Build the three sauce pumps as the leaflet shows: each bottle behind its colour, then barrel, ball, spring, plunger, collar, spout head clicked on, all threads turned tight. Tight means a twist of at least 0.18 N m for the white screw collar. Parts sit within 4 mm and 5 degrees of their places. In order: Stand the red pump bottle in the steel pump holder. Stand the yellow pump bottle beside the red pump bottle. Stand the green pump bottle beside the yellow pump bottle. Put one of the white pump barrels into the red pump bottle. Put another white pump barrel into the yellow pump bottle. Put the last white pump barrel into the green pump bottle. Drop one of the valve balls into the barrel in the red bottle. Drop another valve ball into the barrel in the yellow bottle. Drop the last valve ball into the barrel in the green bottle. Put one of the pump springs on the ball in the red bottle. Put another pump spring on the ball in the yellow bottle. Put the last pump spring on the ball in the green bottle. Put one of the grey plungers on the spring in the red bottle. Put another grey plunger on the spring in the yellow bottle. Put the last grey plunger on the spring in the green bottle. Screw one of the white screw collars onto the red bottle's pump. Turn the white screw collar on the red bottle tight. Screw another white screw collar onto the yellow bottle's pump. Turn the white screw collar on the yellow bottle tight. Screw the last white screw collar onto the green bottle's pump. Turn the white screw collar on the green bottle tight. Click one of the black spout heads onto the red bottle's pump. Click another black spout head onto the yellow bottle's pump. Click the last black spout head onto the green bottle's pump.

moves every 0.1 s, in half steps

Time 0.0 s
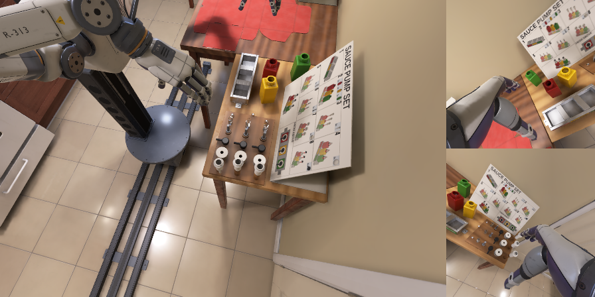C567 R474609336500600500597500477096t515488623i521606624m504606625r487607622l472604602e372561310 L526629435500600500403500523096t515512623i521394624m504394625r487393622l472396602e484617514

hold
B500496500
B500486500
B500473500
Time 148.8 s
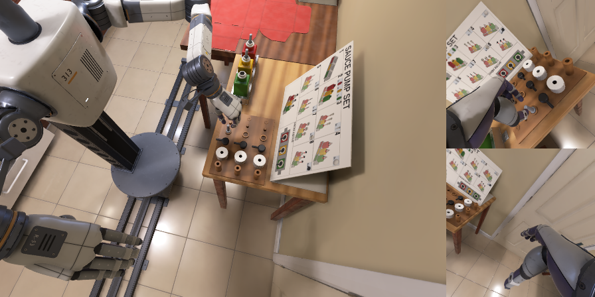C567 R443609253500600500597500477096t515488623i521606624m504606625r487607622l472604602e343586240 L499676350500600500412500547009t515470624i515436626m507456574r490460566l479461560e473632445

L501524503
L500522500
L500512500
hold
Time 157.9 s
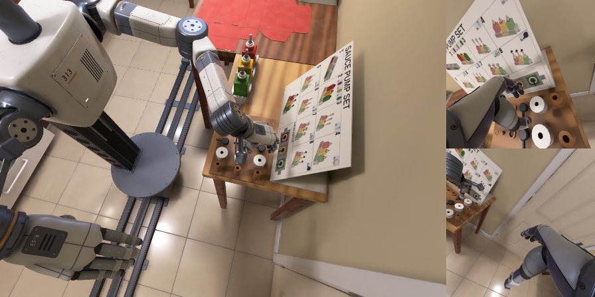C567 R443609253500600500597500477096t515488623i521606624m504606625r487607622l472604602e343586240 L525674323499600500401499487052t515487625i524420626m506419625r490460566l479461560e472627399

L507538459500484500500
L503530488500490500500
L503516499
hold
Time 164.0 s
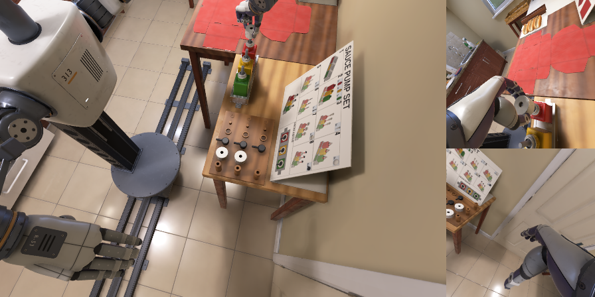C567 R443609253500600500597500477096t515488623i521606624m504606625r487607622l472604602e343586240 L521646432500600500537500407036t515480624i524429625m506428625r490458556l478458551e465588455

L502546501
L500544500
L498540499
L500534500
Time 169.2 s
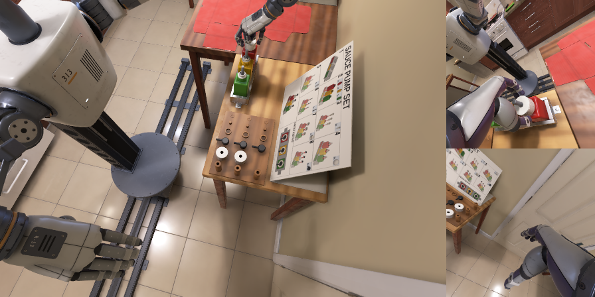C567 R443609253500600500597500477096t515488623i521606624m504606625r487607622l472604602e343586240 L522660432500600501599500513050t515487625i524422625m506422625r490458558l478459552e471601450

L501500503500382500500r500501504l501501504
L499500502500382500500m500499500r501503504l501502504
L500498500500382500500t500499500r500502504l501502503e448516607
L500498500498382499500l501501503
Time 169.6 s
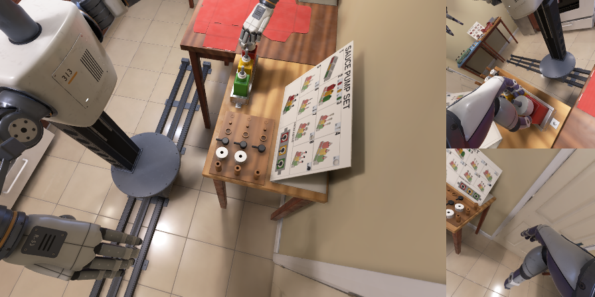C567 R443609253500600500597500477096t515488623i521606624m504606625r487607622l472604602e343586240 L522661432499600501558499581050t515486624i524421625m506421625r490461564l479462557e464604467

L502496501498380499500r500500502
L500496500498382499500r500499501
L498496499498384499500r500499501l500499501
L498498499499390497500
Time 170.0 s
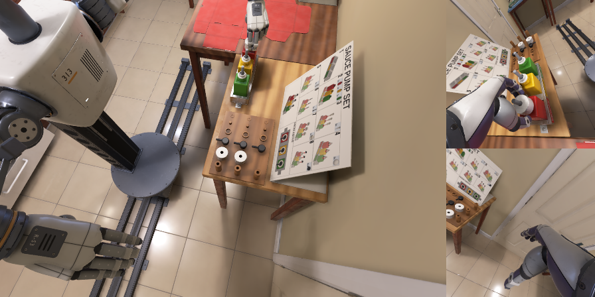C567 R443609253500600500597500477096t515488623i521606624m504606625r487607622l472604602e343586240 L522661433498600501480499598050t515486625i524421625m506421625r490460566l479461559e449605487

L499498497499398497500
L501498498498408496500l500500501e447490537
L501498498498416496500
L498498499499420497500
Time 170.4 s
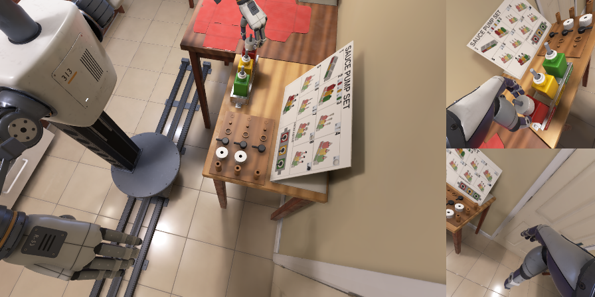C567 R443609253500600500597500477096t515488623i521606624m504606625r487607622l472604602e343586240 L522660433500600500426500567050t515486625i524421625m506421625r490460566l479461560e438604495

L498500499500420500500e486506510
L501500498500418500500e501516503
L502500501500416500500e512520496
L503498499500408500500e530520484
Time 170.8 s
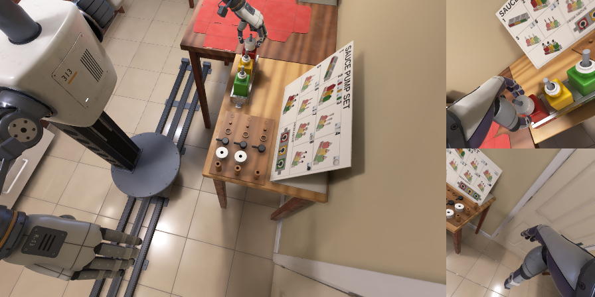C567 R443609253500600500597500477096t515488623i521606624m504606625r487607622l472604602e343586240 L522660433500600499401500516050t515486625i524421625m506421625r490460566l479461560e437606496

L501500498500398500500
L501502498500388500500
L501500498502384501500
L501500498502382501500e575464420
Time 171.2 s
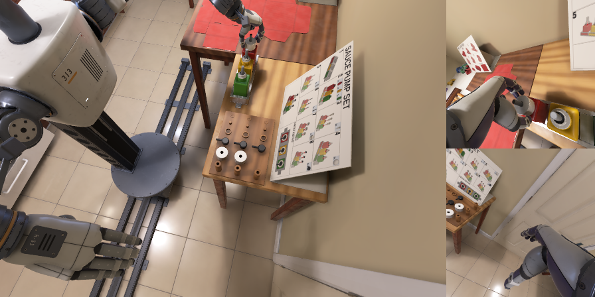C567 R443609253500600500597500477096t515488623i521606624m504606625r487607622l472604602e343586240 L522660433501600499418500442050t515486625i524421625m506421625r490460566l479461560e448605487

L500500500502382501500
L500498500502382501500e566478412
L498500499502380504500e561484409
L498500499502380504500e552470405
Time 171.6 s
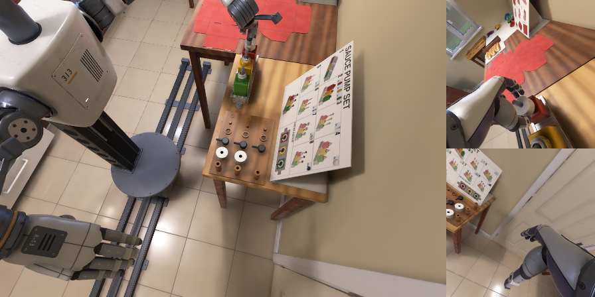C567 R443609253500600500597500477096t515488623i521606624m504606625r487607622l472604602e343586240 L522660433501600500487500401050t515486625i524421625m506421625r490460566l479461560e461601470

L498500499501382503500e540468412
L498496499502410501500e525476435
L498498499502454501500
hold
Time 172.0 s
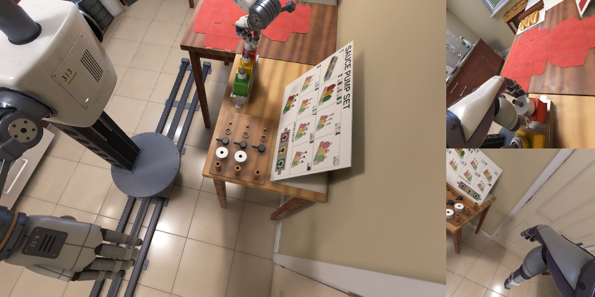C567 R443609253500600500597500477096t515488623i521606624m504606625r487607622l472604602e343586240 L522660433501600501537501407050t515486625i524421625m506421625r490460566l479461560e467596457

hold
hold
Lt500495500i500505500m500504500
L501502498
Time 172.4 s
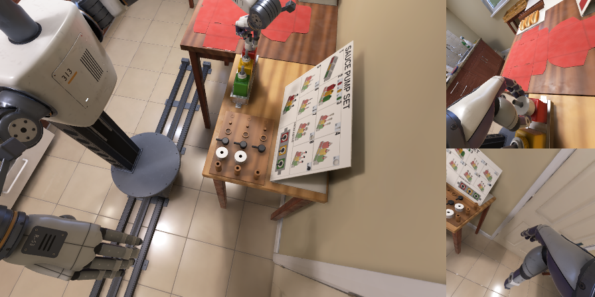C567 R443609253500600500597500477096t515488623i521606624m504606625r487607622l472604602e343586240 L522660433500600501537501407046t515484625i524423625m506423625r490460566l479461560e467596457

Lt500495500i500505500m500504500
Lt500496500i499505500m500504500
Lt500496500i500505500m500504500
Lt500501500i500505500m500504500
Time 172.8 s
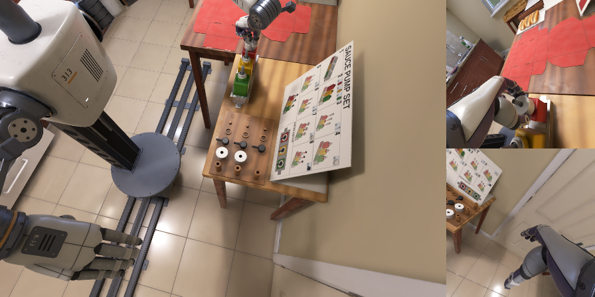C567 R443609253500600500597500477096t515488623i521606624m504606625r487607622l472604602e343586240 L522660433501600501537501407039t515481625i524428626m506427625r490460566l479461560e467596457

Li500499500m500504501
L500500500500508500500t500495499i499502500m500501500
L502500501500548500500t501487498i499504499m500502499r500500498l500500498
L502502501499592502500t501481496i499508498m500505497r500500497l501500497e469482551
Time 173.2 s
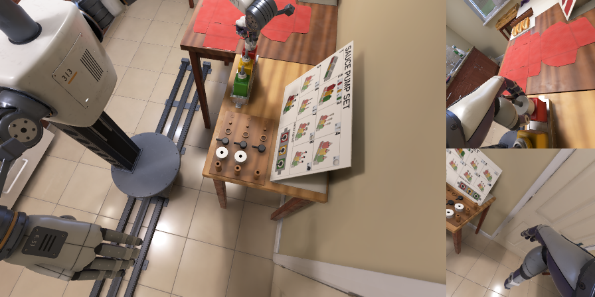C567 R443609253500600500597500477096t515488623i521606624m504606625r487607622l472604602e343586240 L522660433500600501525501403038t515481624i524428626m506428625r490460566l479461559e466596459

L499500502498620499500t500486497i499507498m500505498
L499500502498624499500t500486497i499508498m500506498r500500497l501499497e443486585
L500502500500624500500t500485497i499509498m500507498r500500497e437510593
L500500500500626500500t500483496i499510498l501500498
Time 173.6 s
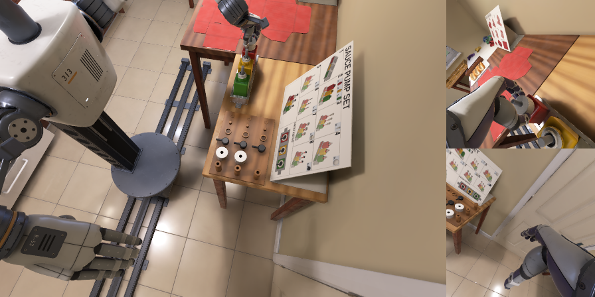C567 R443609253500600500597500477096t515488623i521606624m504606625r487607622l472604602e343586240 L522661433500600500444500417036t516479624i524428625m506429625r490460562l479460556e456594475

L500500500500624500500r500500497l500500498
L500500500498622499500l500500498
L500500500498612499500r500499497l500500498
L499500502498602499500
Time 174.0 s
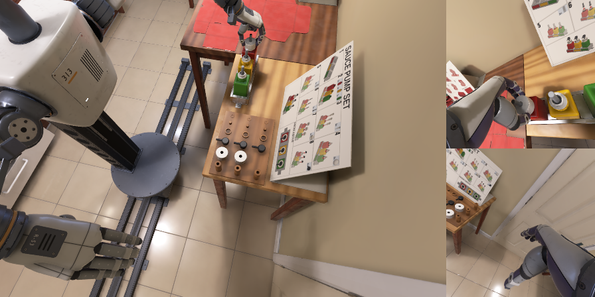C567 R443609253500600500597500477096t515488623i521606624m504606625r487607622l472604602e343586240 L522661432500600500400500496036t515479624i524428625m506428625r490459558l479460553e442602492

L500500500498594499500r500499498l500499498
L502500501497588501500e475516520
L501500503497586501500
L501500503497584501500r500499499l500499499
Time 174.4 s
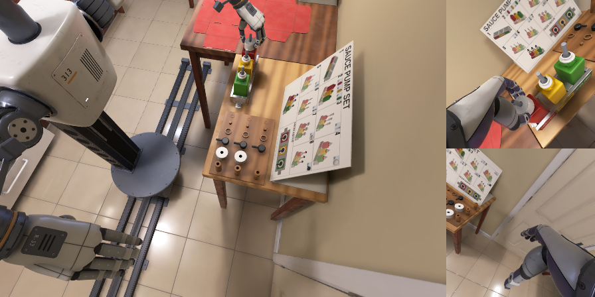C567 R443609253500600500597500477096t515488623i521606624m504606625r487607622l472604602e343586240 L522661432500600500417500556036t515479624i524428625m506428625r490459557l478459551e437607496

L502500501497584501500e517522492
L502500501499584502500
L500502500500590500500r499499499
L500502500500600500500
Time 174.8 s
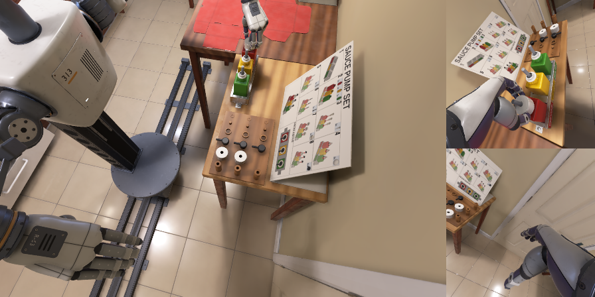C567 R443609253500600500597500477096t515488623i521606624m504606625r487607622l472604602e343586240 L522661433500600500463500593036t515479624i524428625m506428625r490458556l478459551e442610493

L500502500500610500500
L500502500500618500500
L500502500502622501500e588500404
L500502500502626501500
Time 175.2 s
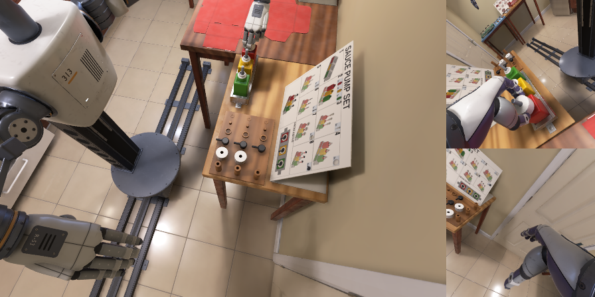C567 R443609253500600500597500477096t515488623i521606624m504606625r487607622l472604602e343586240 L522661433500600500544500590036t515479624i524428625m506428625r490457556l478459551e457612479

L500502500502620501500
L500502500502598501500e553496411
L500502500502580501500
L499502502503572499500e526468438
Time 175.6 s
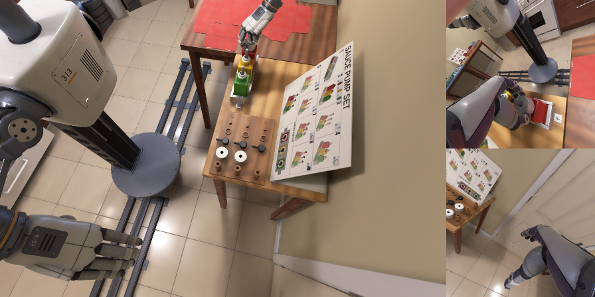C567 R443609253500600500597500477096t515488623i521606624m504606625r487607622l472604602e343586240 L522661432499600498590501544036t515479624i524428625m506429625r490457556l478459551e468611461

L499502502503576499500e521446435
L501500503504582498500e514438438
L502500501503584499500e509452446
L501502503503560499500
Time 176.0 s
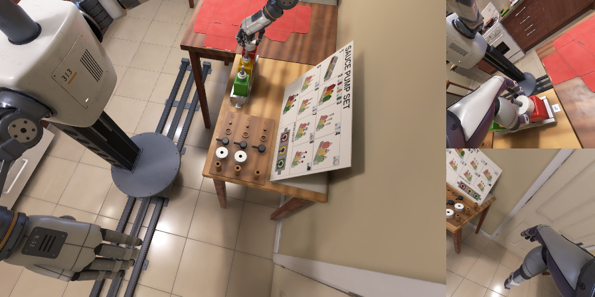C567 R443609253500600500597500477096t515488623i521606624m504606625r487607622l472604602e343586240 L522661432500600500599500490036t515479624i524429625m506429625r490457556l478459551e471601449

L501500503502528501500
hold
hold
hold
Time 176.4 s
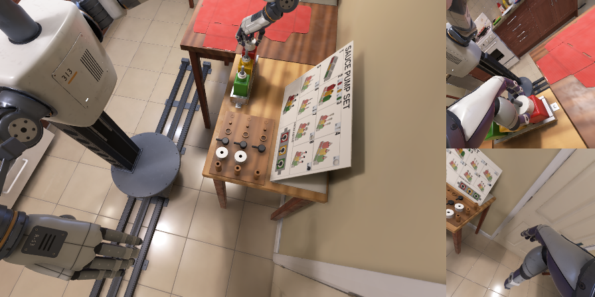C567 R443609253500600500597500477096t515488623i521606624m504606625r487607622l472604602e343586240 L522661433500600500599500484036t515479624i524429625m506429625r490457556l478459551e471600448

Lt500485497i499507498
L500500500t500494499i500503499m500503499
Lt500501500i500499500m500499500
L500500500500494500500t500503500i500497500m500497500
L498500499500456500500t500504500i500495500m500495500
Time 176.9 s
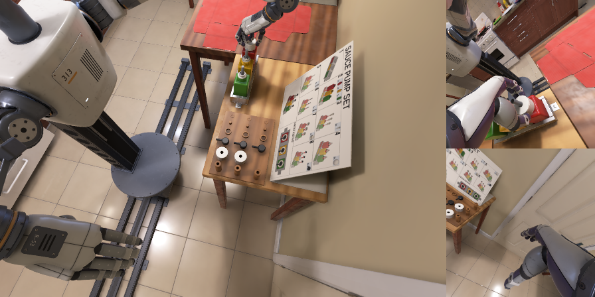C567 R443609253500600500597500477096t515488623i521606624m504606625r487607622l472604602e343586240 L522661433500600500599500485039t515482624i524427625m506427625r490457556l478459551e471600448

L500500500500414500500t500505500i500493500m500493500r500500503l500501503
L501500503500390500500i500495500r500501504e482528565
L501500503500384500500t500502500r500502507l501502506
L499500502500382500500r500501504l501501504
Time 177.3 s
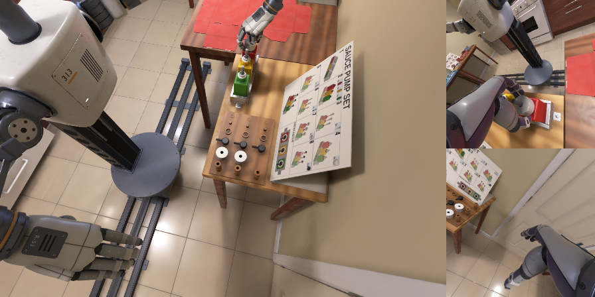C567 R443609253500600500597500477096t515488623i521606624m504606625r487607622l472604602e343586240 L522661433499600501586500551050t515486624i524421625m506421625r490459560l478460554e468604459

L500496500498382499500r500500504
L498496499498382499500r500500502l500500502e422512616
L498496499498382499500r500500502
L499498502498384499500r500500502l500500502
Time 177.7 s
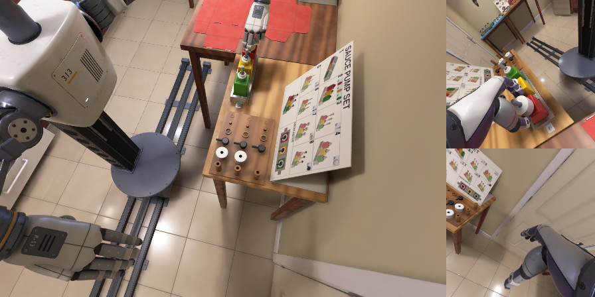C567 R443609253500600500597500477096t515488623i521606624m504606625r487607622l472604602e343586240 L522661433499600501522499598051t515486624i524421625m506420625r490459564l478461558e455606480

L502496501498384496500r500500502
L500498500498392496500e425496564
L499496497498404496500r500501501l501500501
L499498497498412499500
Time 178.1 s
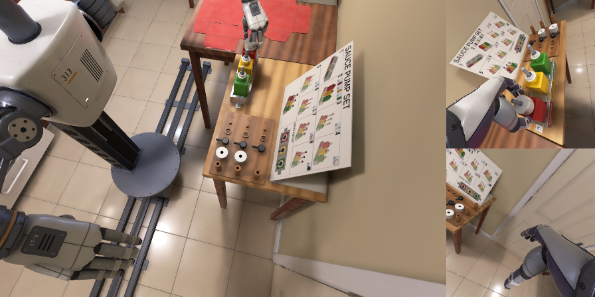C567 R443609253500600500597500477096t515488623i521606624m504606625r487607622l472604602e343586240 L522661433499600500450499586051t515486624i524421625m506420625r490459566l478461559e441605493

L499498497498418499500
L501500498498420499500
L501500498498420499500e491504506
L500500500500418500500e504518500
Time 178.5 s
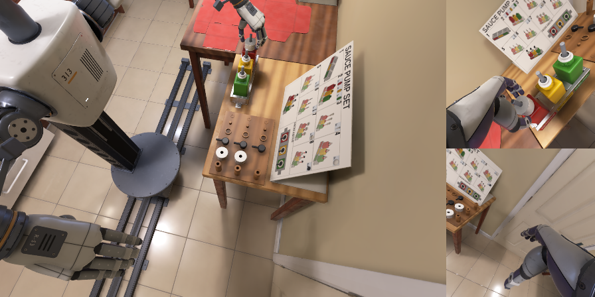C567 R443609253500600500597500477096t515488623i521606624m504606625r487607622l472604602e343586240 L522661433500600499414500552051t515486624i524421625m506420625r490460566l479461560e437605496

L500500500500416500500e516522494
L502498501501436498500
L503498499501468498500
hold
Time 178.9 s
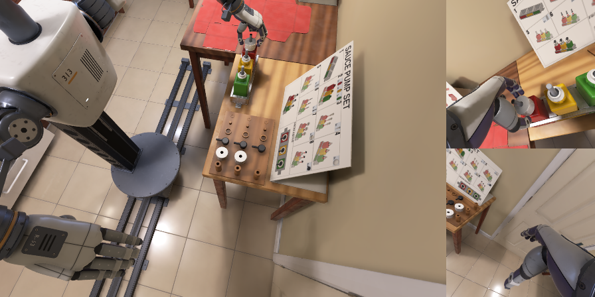C567 R443609253500600500597500477096t515488623i521606624m504606625r487607622l472604602e343586240 L522661433501600499400501505051t515486624i524421625m506420625r490460566l479461560e439607495

hold
L500502500t500497500i500502500m500502500
L500504500t500495500i500505500m500504500
hold
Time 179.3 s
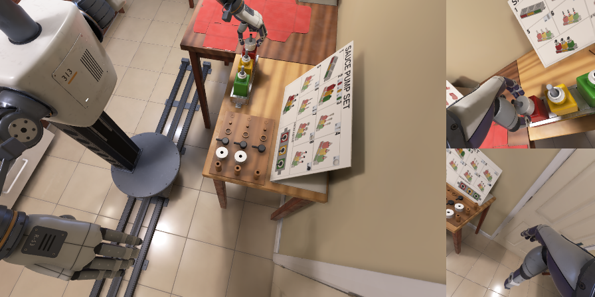C567 R443609253500600500597500477096t515488623i521606624m504606625r487607622l472604602e343586240 L522661433501600500400501504045t515483624i524424625m506423625r490460566l479461560e439607494

Lt500496500i500504500m500504500
Lt500496500i500504500m500504500
Li500504500m500504500
Lt500501500i500504500m500504500
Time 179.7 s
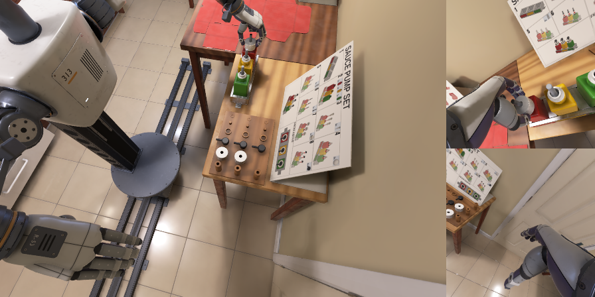C567 R443609253500600500597500477096t515488623i521606624m504606625r487607622l472604602e343586240 L522661433501600500400501504039t515481624i524427625m506427625r490460566l479461560e439607494

L500500500500506500500t500499500i499500500m500499500
L500500500500534500500t501490498i499503499m500503499r500500499l500500499
L500502500499566502500t502480496i499506499m500506498r500500497l500500497
L499500502500582500500t502477494i499511498m500510497
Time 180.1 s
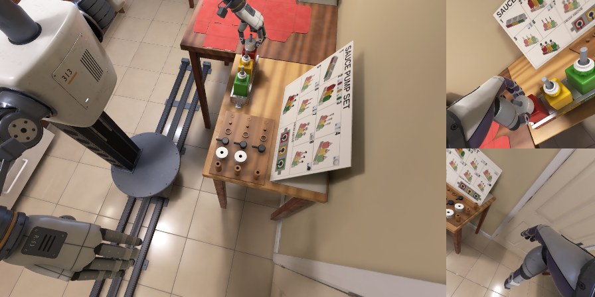C567 R443609253500600500597500477096t515488623i521606624m504606625r487607622l472604602e343586240 L522661432499600500406500534036t516478624i523427625m506427625r490460564l479461558e438609496

L499500502500586500500t501479495r500500497
L502500501500584500500i499513497m500511497r500500497l501499498
L503500499500588500500t500480495l501499498
L500500500500594500500t500479495r500500497l501499498e536524478
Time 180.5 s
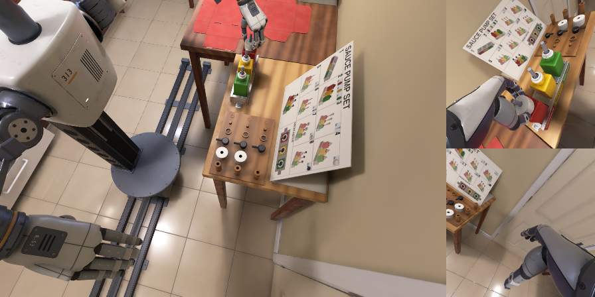C567 R443609253500600500597500477096t515488623i521606624m504606625r487607622l472604602e343586240 L522661433500600500441500581035t516478624i524428625m506428625r490460561l479460555e439611495

L500500500500598500500r500500497l500500498
L500502500500608500500
L500502500500614500500r500499497l500500498
L498502499500618500500
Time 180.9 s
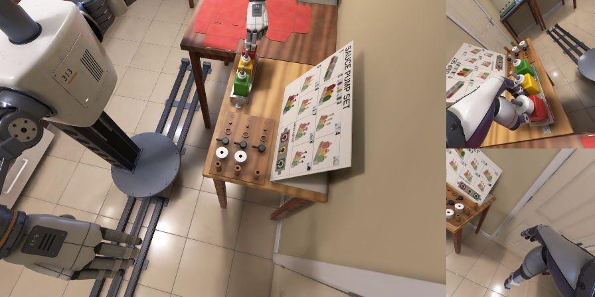C567 R443609253500600500597500477096t515488623i521606624m504606625r487607622l472604602e343586240 L522661433500600500513500599035t515478624i524428625m506428625r490459558l479460553e451615486

L498502499502618501500e581494405
L498502499502620501500r500499499l500499498
L500500500502614501500e565490396
L500500500502594501500
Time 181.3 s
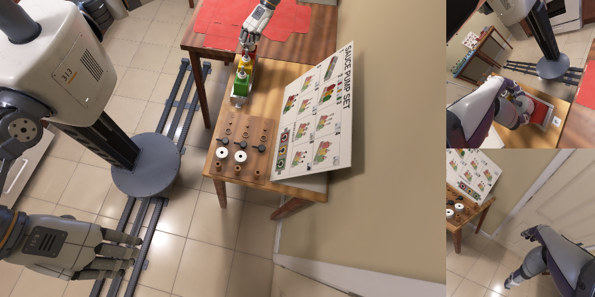C567 R443609253500600500597500477096t515488623i521606624m504606625r487607622l472604602e343586240 L522661432500600499580501560035t516479624i524428625m506428625r490458557l478459551e466614467

L498502499504572500500i499511498r500499499e529472437
L497502501504554500500e520460451
L498500503504542500500t496478494m500508498r499499499e512456460
L500500504502524501500
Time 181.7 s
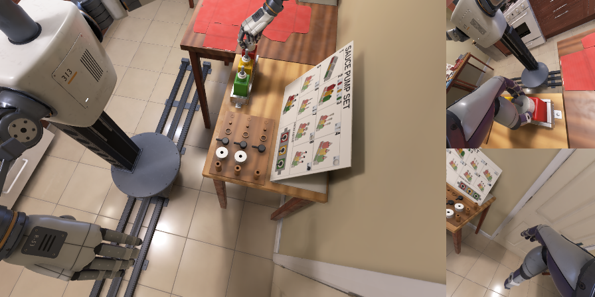C567 R443609253500600500597500477096t515488623i521606624m504606625r487607622l472604602e343586240 L522661432500600500595500531035t520479624i524429625m505430624r490458556l478459551e470608456

Lt492477494
L498502503502504501500
hold
Lt491478494r500499500
Lt493481495i499509498m501507498
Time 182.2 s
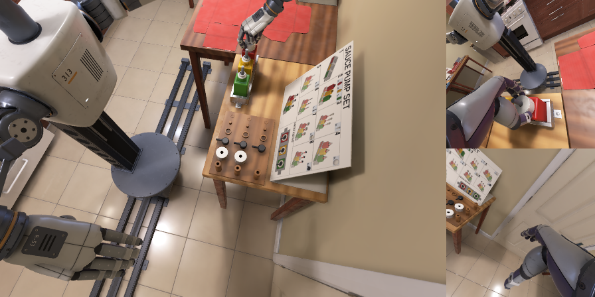C567 R443609253500600500597500477096t515488623i521606624m504606625r487607622l472604602e343586240 L522661432499600500596501528035t520479624i524428625m505430625r490457556l478459551e470607455

L498500503t496492498i500504499m501503499r500499500
Lt500501500i500499500m500499500r500501500
Lt500503500i500497500m500497500r500501500
L499498502t500504500i500495500m500495500
L502484501t498507500i500492500m500491500r500501502l500501503e496484495
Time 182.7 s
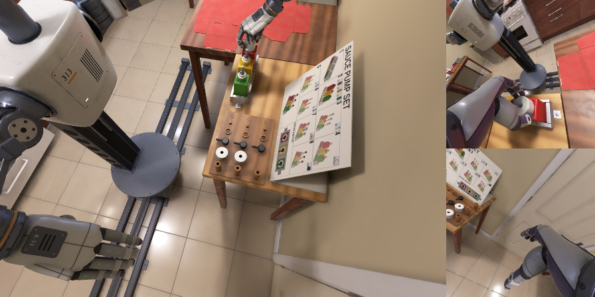C567 R443609253500600500597500477096t515488623i521606624m504606625r487607622l472604602e343586240 L521661433499600500596501527041t520482624i524426625m505427625r490458556l478459551e470607455

L502466501501498498500t496506500i500494500m501493500r500502506e498464492
L499436497501478498500t496503500l501502506e493452500
L498412492500454500500l501501504e484452514
L496418469500436500500t498500500r500500502l500500502e477470532
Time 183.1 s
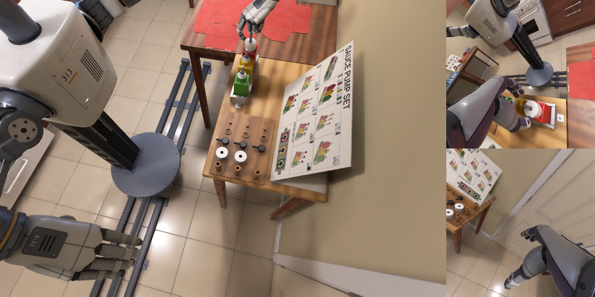C567 R443609253500600500597500477096t515488623i521606624m504606625r487607622l472604602e343586240 L522647431500600501589500546052t516487624i524420625m506420625r490460562l479461556e469598455

L495446442500428500500t499500500r500500502l500500502
L491474411500424500500r500500502
L490490391498422499500r500500502e474496548
L487498380498422499500r500500502l501500502e480508542
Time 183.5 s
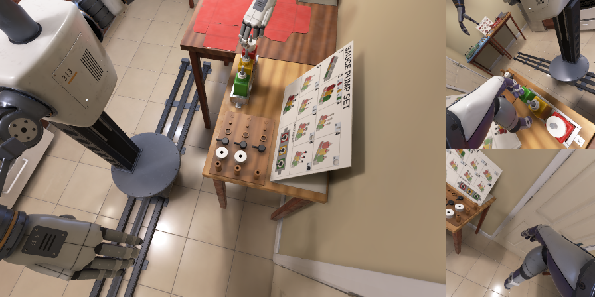C567 R443609253500600500597500477096t515488623i521606624m504606625r487607622l472604602e343586240 L520642413500600501553499585052t516487624i524420625m506420625r490460564l478461558e464596464

L488500378498422499500r500500502
L489504381498422499500
L487508380498420499500
L487518380499420497500e492462490
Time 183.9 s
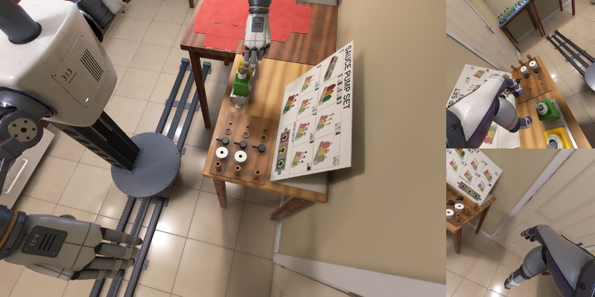C567 R443609253500600500597500477096t515488623i521606624m504606625r487607622l472604602e343586240 L517643389499600502500498600052t516487624i524420625m506420625r490460566l479461559e461594467

L489528381499422497500e496446469
L487538387499424497500e501430443
L489544393499426497500e500416415
L490546405498434496500e493406389
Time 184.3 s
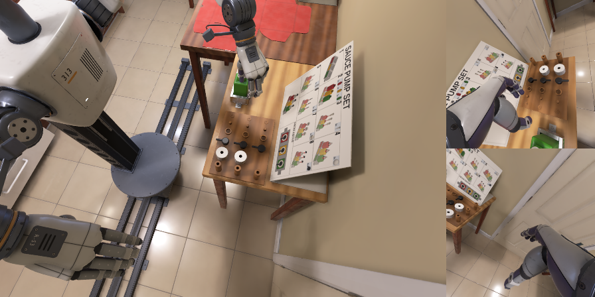C567 R443609253500600500597500477096t515488623i521606624m504606625r487607622l472604602e343586240 L515651367498600501450498586052t516487624i524420625m506420625r490460566l479461559e461581456

L491544415498440496500
L491540425499446497500e476418349
L491538430501448498500e480448354
L492540431501448498500e488478371
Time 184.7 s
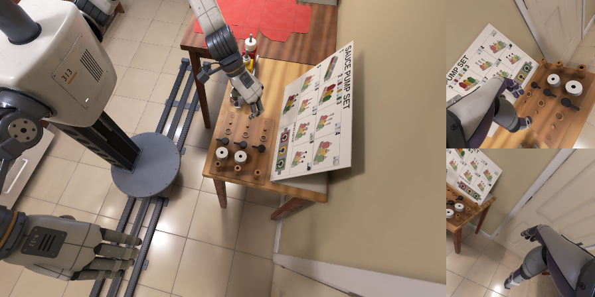C567 R443609253500600500597500477096t515488623i521606624m504606625r487607622l472604602e343586240 L513658353499600501424499565052t516487624i524420625m506420625r490460566l479461559e458565428

L494538432499450497500e495500387
L495544423498444499500e502522390
L493550407500432500500e515554386
L490556398500424500500e523582387
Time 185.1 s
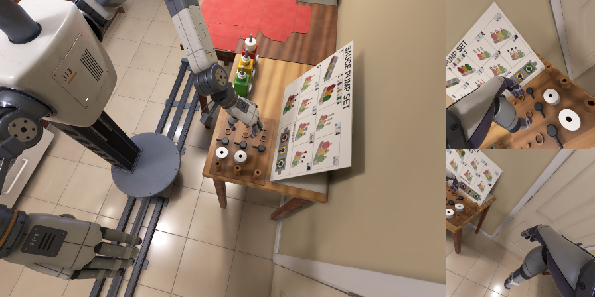C567 R443609253500600500597500477096t515488623i521606624m504606625r487607622l472604602e343586240 L512668335499600501403499523052t516487624i524420625m506420625r490460566l479461559e459570406

L490560398501424498500e523606391
L491556422501434498500e517604411
L494550458500452500500e513584444
L497532486498472499500e509550475
